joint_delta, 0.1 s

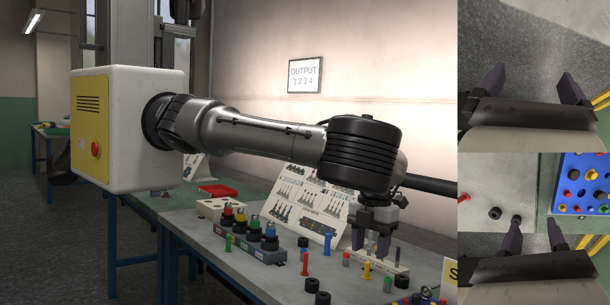R joints 57 87 -71 117 82 -78 26, 376 -469 147, 0 0 -100, 9 -100 0, 46. L joints -20 53 12 144 60 -110 38, 256 369 118, 0 0 -100, 0 -100 0, 94. Torso joints 350. Base. Camera -395 -918 458, 62 78 -13, 78 -62 4

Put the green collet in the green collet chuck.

R503464505465494489496496 L501500500500500500500500 B500500500
